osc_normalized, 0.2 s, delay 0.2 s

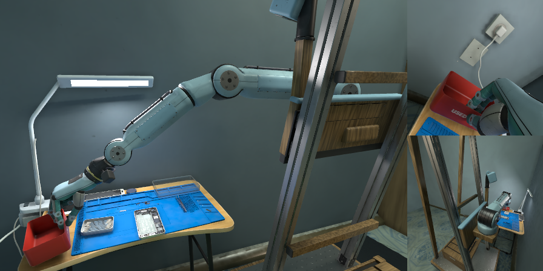R 316 839 68, 1 20 -98, -1 98 20, 0, tips 15 40 124, 27 51 125, 6 54 126, -10 43 56, -22 41 51. Camera -378 722 451, 90 -38 -23, -39 -92 1

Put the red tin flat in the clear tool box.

[0.000, 0.000, 0.000, 0.000, 0.000, 0.000, 1.00, 0.009, 0.002, 0.005, 0.000, 0.000, 0.000, 0.000, 0.000, 0.000, 0.000, 0.000, 0.000, 0.000, 0.000, 0.000]
